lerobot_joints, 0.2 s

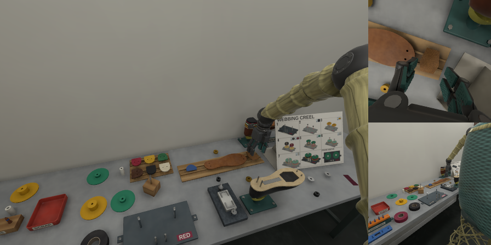R joints 120 22 5 78 -22 -44 -17, 862 -428 74, 0 0 -100, 28 -96 0, 64. Torso joints 688. Base. Camera 140 -2 737, 84 -1 -54, -2 -100 0
{"j1.pos": 120.4, "j2.pos": 21.5, "j3.pos": 4.5, "j4.pos": 77.5, "j5.pos": -21.7, "j6.pos": -43.7, "j7.pos": -16.5, "grip.pos": 57, "t1.pos": 688.1, "forward.pos": 0.0, "left.pos": 0.0, "turn_left.pos": 0.0}

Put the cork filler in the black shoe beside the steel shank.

{"j1.pos": 120.2, "j2.pos": 21.5, "j3.pos": 4.6, "j4.pos": 77.4, "j5.pos": -21.7, "j6.pos": -43.7, "j7.pos": -16.5, "grip.pos": 57, "t1.pos": 688.0, "forward.pos": -0.2, "left.pos": 0.0, "turn_left.pos": 0.0}
